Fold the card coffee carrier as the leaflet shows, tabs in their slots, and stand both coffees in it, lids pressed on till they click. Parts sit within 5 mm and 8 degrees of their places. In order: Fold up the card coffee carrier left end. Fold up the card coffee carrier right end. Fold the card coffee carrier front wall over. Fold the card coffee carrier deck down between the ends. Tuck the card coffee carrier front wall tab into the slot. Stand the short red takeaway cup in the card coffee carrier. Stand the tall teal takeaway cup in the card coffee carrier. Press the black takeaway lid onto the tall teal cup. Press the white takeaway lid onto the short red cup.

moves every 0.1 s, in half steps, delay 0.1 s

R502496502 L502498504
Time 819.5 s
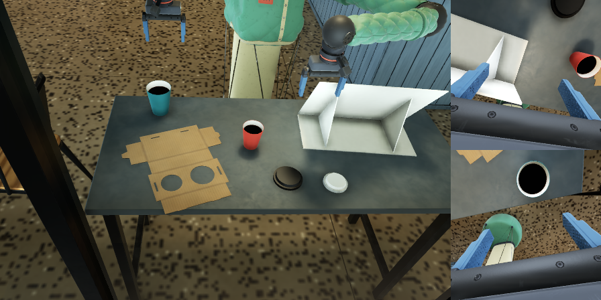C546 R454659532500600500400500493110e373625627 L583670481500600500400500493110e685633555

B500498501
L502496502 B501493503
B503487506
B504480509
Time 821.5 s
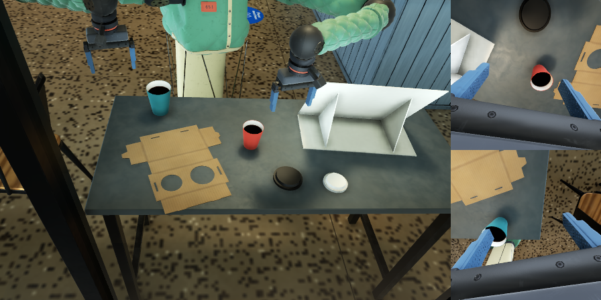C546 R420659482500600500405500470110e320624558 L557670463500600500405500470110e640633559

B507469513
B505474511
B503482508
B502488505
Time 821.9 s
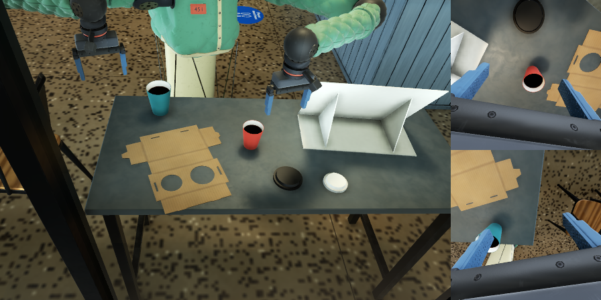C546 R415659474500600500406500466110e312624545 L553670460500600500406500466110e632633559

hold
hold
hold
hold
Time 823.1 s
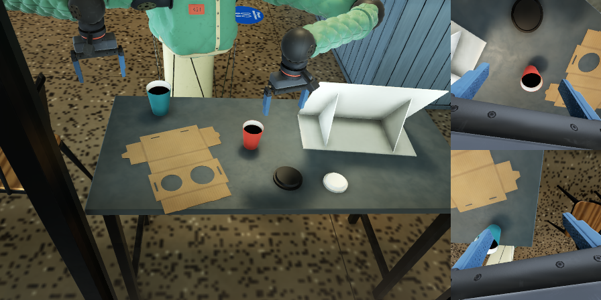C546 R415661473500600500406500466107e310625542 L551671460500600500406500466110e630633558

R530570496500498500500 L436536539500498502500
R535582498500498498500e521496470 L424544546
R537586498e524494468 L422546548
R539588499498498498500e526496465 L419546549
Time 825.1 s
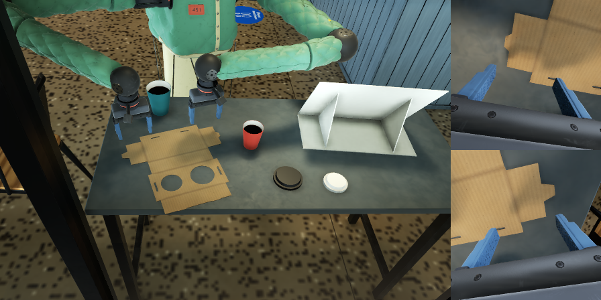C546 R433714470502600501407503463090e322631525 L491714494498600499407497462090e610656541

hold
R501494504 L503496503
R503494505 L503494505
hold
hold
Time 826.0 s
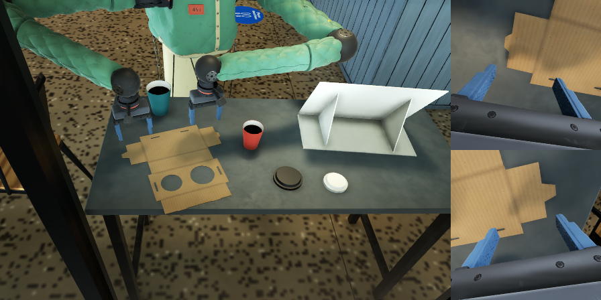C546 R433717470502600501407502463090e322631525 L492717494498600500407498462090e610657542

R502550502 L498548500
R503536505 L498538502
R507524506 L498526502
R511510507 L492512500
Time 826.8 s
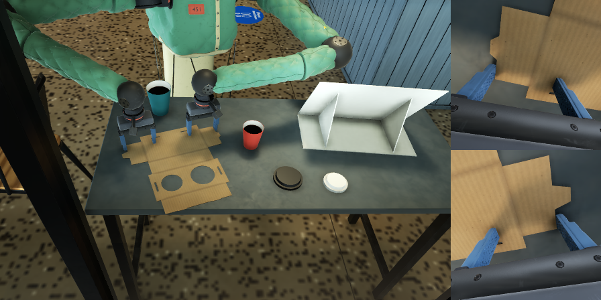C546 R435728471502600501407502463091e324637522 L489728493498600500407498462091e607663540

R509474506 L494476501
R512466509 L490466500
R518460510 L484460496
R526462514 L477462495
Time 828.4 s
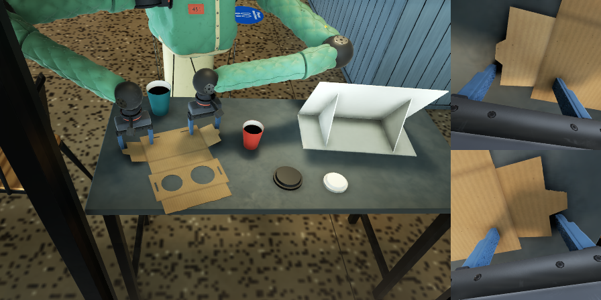C546 R433728470501600500407501463089e323637523 L491727494500600500407500463090e608663541

L485490495495498511500
L481474494493498515500
L481458494492500517500
R501506504499500504500 L477452493492500519500
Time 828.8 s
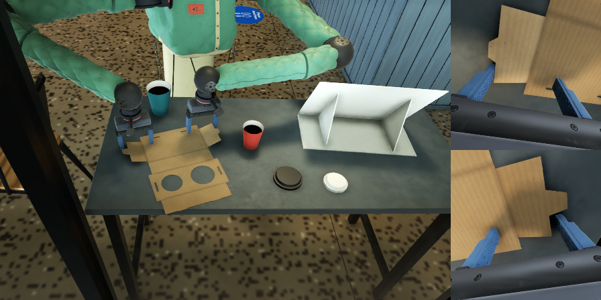C546 R433728470502600500407502463089e323637523 L488724492492600496408491462091e609664542

L472458490491500521473
L475468492490500524500
L481480494490500526460
L483492494488500528473
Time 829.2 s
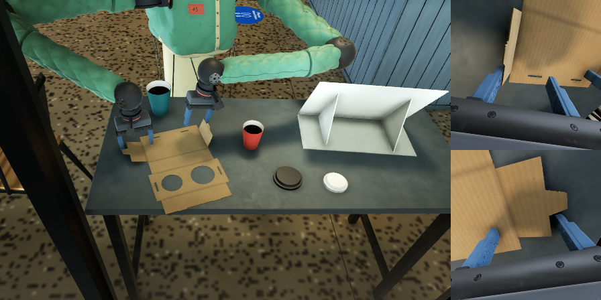C546 R433728470502600500407502463089e323637523 L483716490476597490411474463057e612665544

L477500493488500528500
L469514491490500524500
R503506505 L464526488491500523500
R511498507500500498500 L468534489
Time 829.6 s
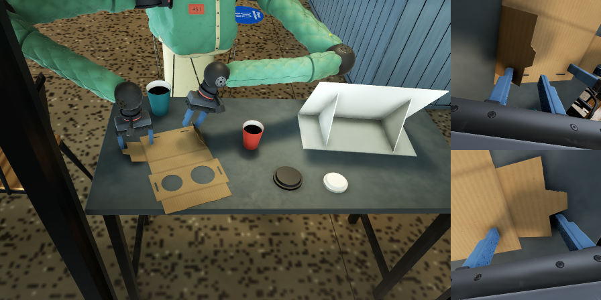C546 R433728470502600500407502463089e323637523 L477718488459590483417456466040e615675548

R519486508504498493500 L481536494497500505500
R522468511505498487500 L490524500
R524454512505500485500
R529452515508500481500e497494503
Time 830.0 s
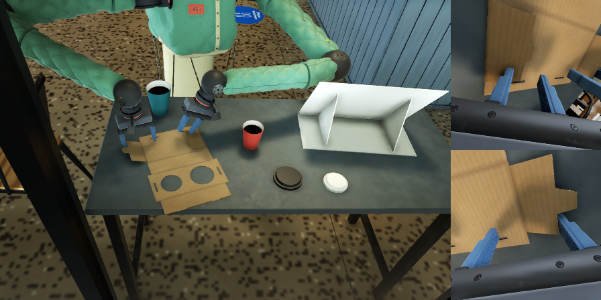C546 R436724471508600503408509462091e322637523 L474723486455587481419452467040e613681548

R531456515509500477472e497496503 L500508502e495504497
R526466512510500476500
R521476509510500474460
R521490509510500474460
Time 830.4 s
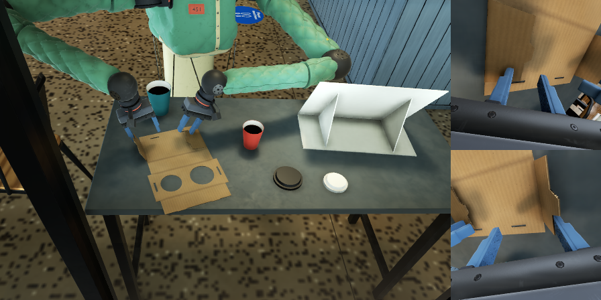C546 R442716474524597510411526463069e320637526 L474723486455587481419451467039e613680548

R524500512510500474500
R533514518510500476500
R537524519509500477500 L502504502500500500500
R531534515507500485500 L509490506496500489500
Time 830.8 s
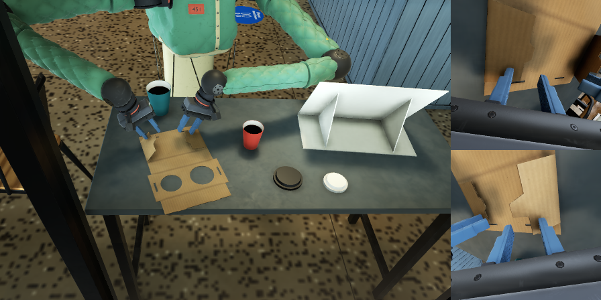C546 R448718476541590517417544466040e318640528 L474723486456588481419452467039e613680548

R521536509 L520476513491500477516
R511524507e517500481 L536468520487498468500
R505508507 L550474525485496466540
L548488525483496465535
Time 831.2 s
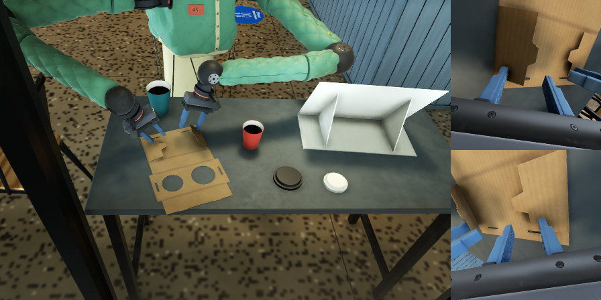C546 R451723477545587518419548467039e320642526 L479719489471592475412464469066e613671545

R503506507500500500500 L542502522481494465534
L539518519481492465500
L539524519483492467500
L537520527480492469500
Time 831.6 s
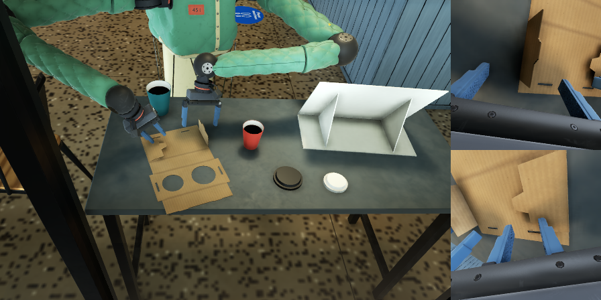C546 R451723477545588518419548466039e320642526 L488721493496592461407483468110e612661544

L533512536480490469500
L527506535478488468500
R499504504 L519506527480488471500
R492488500499500506500 L509516514488492481500
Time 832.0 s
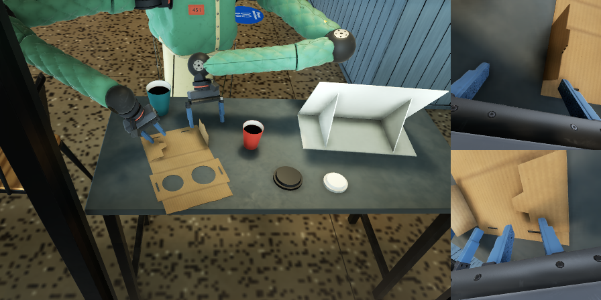C546 R451723477545588518419548466039e320642526 L494724499519584449407499463110e608656540

R480472496495500513500 L503526507492496490500
R460458487492500519500 L503518505485500493500
R444452477491500523500 L503516505480500489500e467486482
R447432470493500523500 L501516504486500489500e465480482
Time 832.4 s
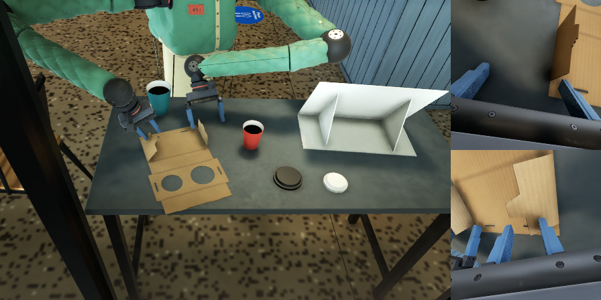C546 R445717475536592514415538465040e319640528 L495726500526575439408499460110e603655537

R469416466493502521540e512468490 Le479490491
R502438464496514518540
R526476465499526512540 L503516503
R542488460502532509533
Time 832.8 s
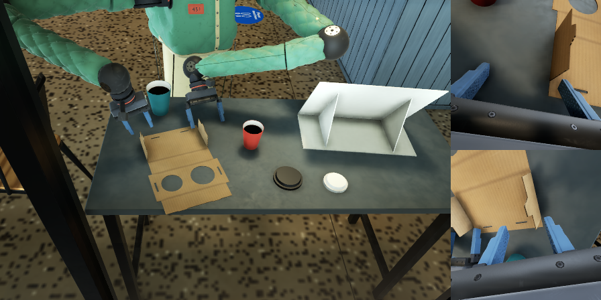C546 R441705467524597509408525470067e319635527 L495726500528570434409499460110e600651535

R542494460503534507500
R541494462503536507500
R541494462503536507500e551476454
R543494463503536507500e556474453
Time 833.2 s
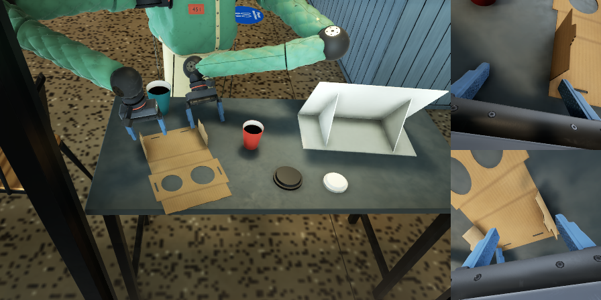C546 R449704459520598505402520494090e328630518 L495726500528570435409499460110e599651535

R544494461501536506500
R542496460501536506500
R541494462503536507500
R541494462503536507500
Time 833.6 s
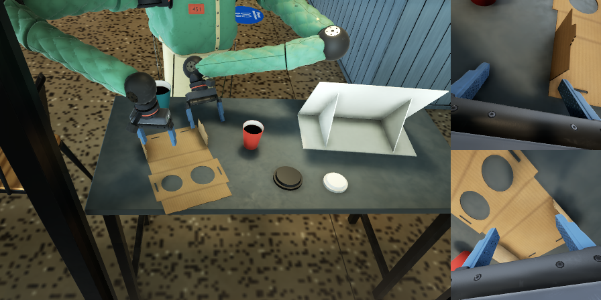C546 R458704450516599502403515521090e339625510 L495726500528570435409499460110e599651535

R541494462503536507500e565480459
R541496462503536507500
R541496462501534506500
R539500464501534506500
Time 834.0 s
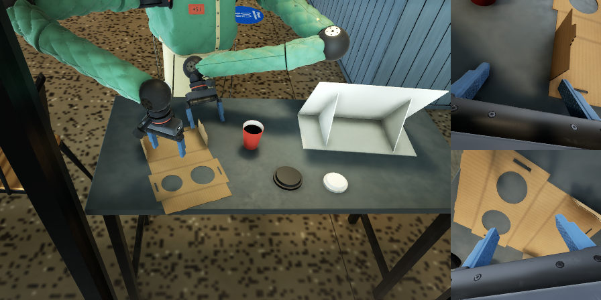C546 R467703441512599501412510546090e351621502 L495726500528570435409499460110e599651535

R538504466503536507500
R538512466503536507500
R536516467502534509500e573494465
R536520467502534509500
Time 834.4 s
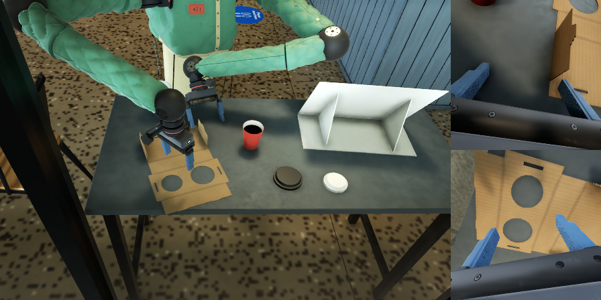C546 R475706433507600501426504567090e363619496 L495726500528570435409499460110e599651535

R536524469501536506500
R533528471501536506500
R533528471503534507500
R533526471503534507500
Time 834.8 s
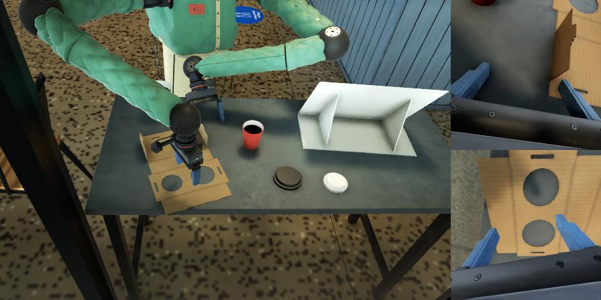C546 R482712426502600502446499584090e376619490 L495726500528570435409499460110e599651535

R528524474501530506500
R518514486499518504500
hold
hold
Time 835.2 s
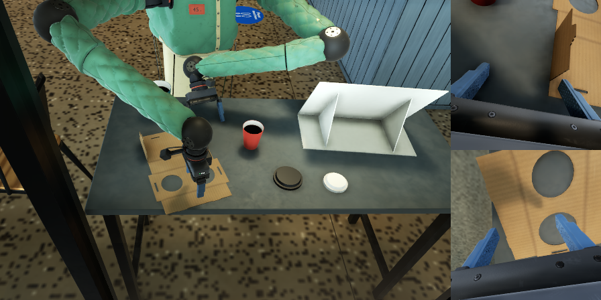C546 R487716421498600503462496592090e387621486 L495726500528570435409499460110e599651535

hold
R504526493 L502516502
R505552485e535536483 L500516500
R505560489e532538485
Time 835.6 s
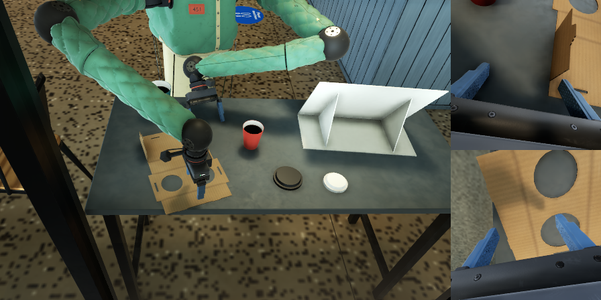C546 R487720420499600503462497592090e387622486 L495726500528570435409499460110e599651535

R502542498e523530489
R498524510
R495506513
R495498513
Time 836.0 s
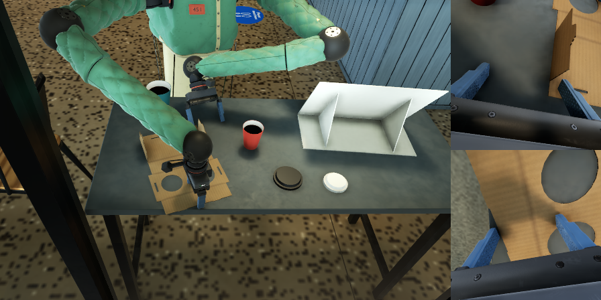C546 R487728420499600502462497592090e390626484 L495726500528571435409499460110e599651535

R496494509 L500516500507500495500
R501482506
R500468508502500498500
R500454510509500488500
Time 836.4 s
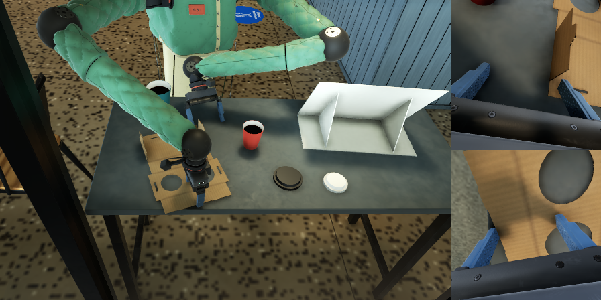C546 R487726420499600502462498592091e388625485 L494726500528571435409499460109e599651535

R497444512517500479500
R494432517526502477500
R495424521533502483500e489512502
R494420527535500498500e517496496
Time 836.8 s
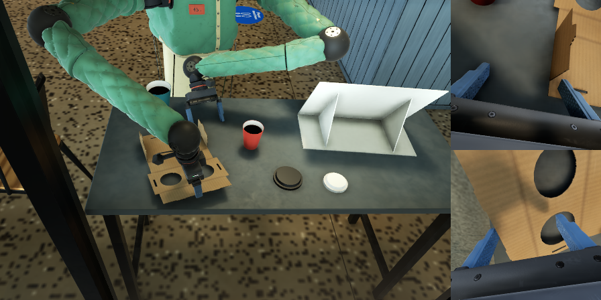C546 R486714422512598515463491592091e381626487 L494726500528571435408499460109e599651535

R493422531534498512500e541488489
R492430535532496522500e554480488
R490438537528494529500
R491454533522492532500
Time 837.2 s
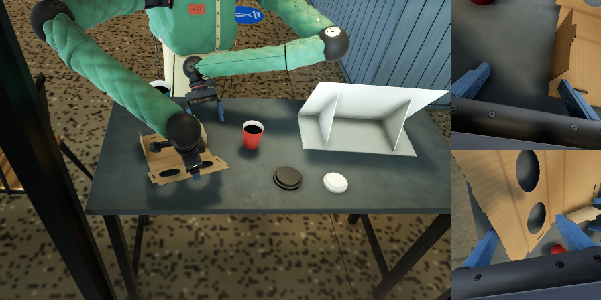C546 R484699428504593537464467587090e384621487 L494726500528571435408499460109e599651535

R491472531515490532500
R486508534507492522500
R485538540502494511500
R483556541501496506500
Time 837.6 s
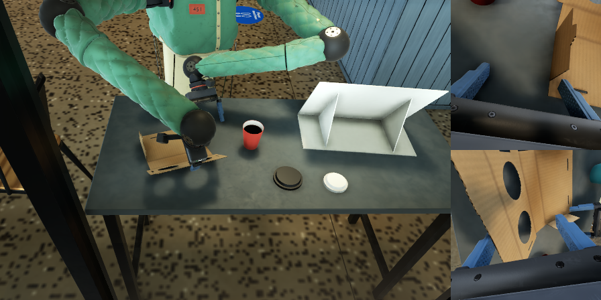C546 R481697434485588544467453582090e392617486 L494726500528571435408499460109e599651535

R482552543497498503500e492518498
R481510549488498497500
R478464561479500493500
R474444570474500490500 L502516500
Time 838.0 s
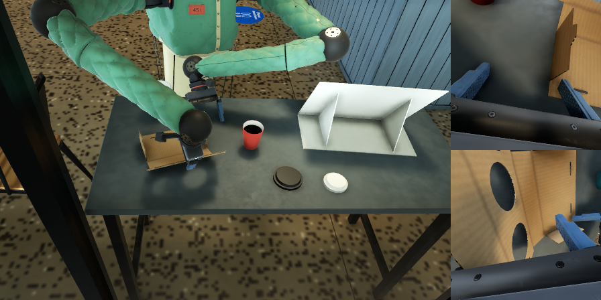C546 R477703444484591539465458584090e385618487 L494726500528571435408499460109e599651535

R470450577472500488500
R470464579476500488500e421478542
R467472583479500491500
R469486585485500495500
